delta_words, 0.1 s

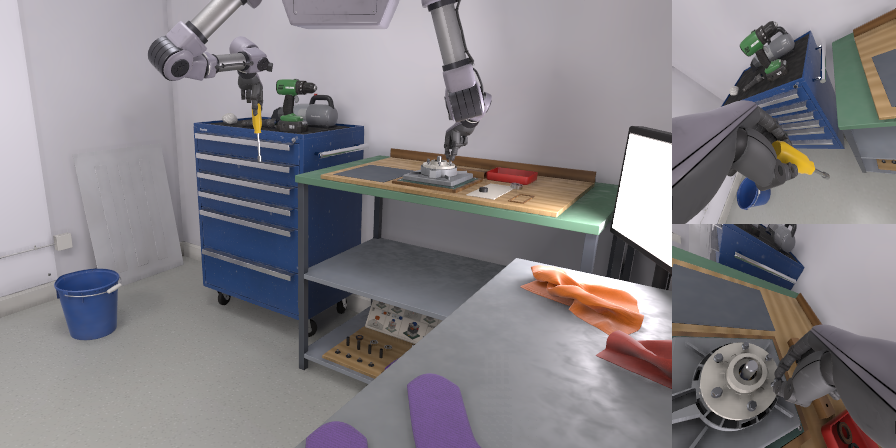R 406 298 1843, -7 100 1, -23 -3 97, 0, tips 15 38 124, 21 55 125, 5 45 65, -12 43 57, -28 39 52. L -272 156 1867, 0 100 0, -4 0 -100, 20, tips 15 -28 124, 22 -63 125, 5 -62 125, -12 -43 56, -28 -40 50. Base. Camera 1243, 0 29 96, 100 -1 0

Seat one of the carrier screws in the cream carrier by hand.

R right 1 down 1 near 2 tipaway 0t502506498i500494498m500500500r500500500l500499501 L right 0 close 15t506462483i498522491m500516492r500500500l500500500 B500500500
